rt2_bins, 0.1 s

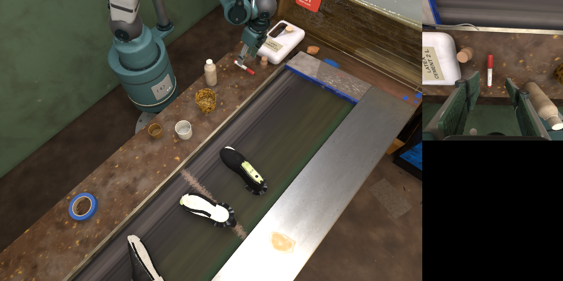R 416 345 107, -23 -1 -97, 2 -100 0, 70. Camera 954 -373 1040, -34 27 -90, 73 68 -8

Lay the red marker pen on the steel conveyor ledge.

0 121 130 120 128 123 127 146
